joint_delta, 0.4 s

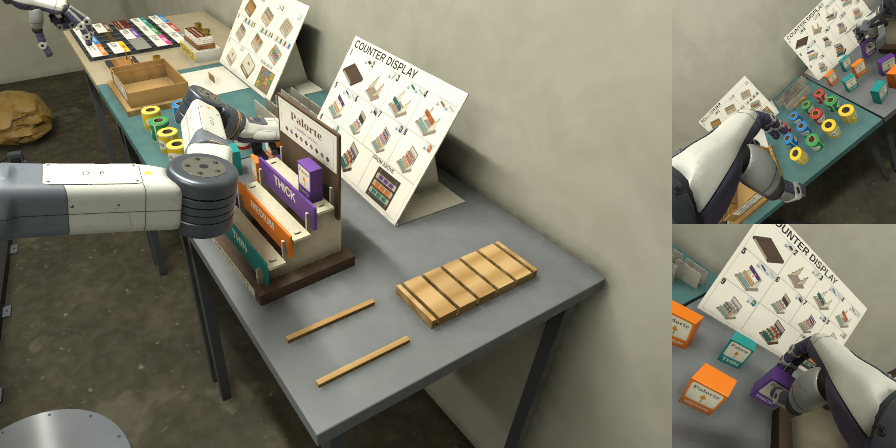R joints 76 24 -85 87 22 -83 87, 698 -107 92, 29 -10 -95, 90 -32 31, 21, tips 15 28 124, 23 64 125, 6 64 125, -10 41 57, -22 41 51. L joints 100 92 -79 114 97 -62 2, 482 395 273, 16 -7 -98, -91 37 -18, 76, tips 15 -1 125, 24 -92 125, 6 -92 125, -10 -40 66, -21 -39 59. Torso joints 651. Base. Camera 91 -929 664, 55 59 -59, 73 -68 0

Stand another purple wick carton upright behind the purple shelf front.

R523498511554509451497485t502512497i499494498m499496498r500502499l500500500 L500501500501500500500499t500500499i500500500m500500500r500500500l500500500 B500500500
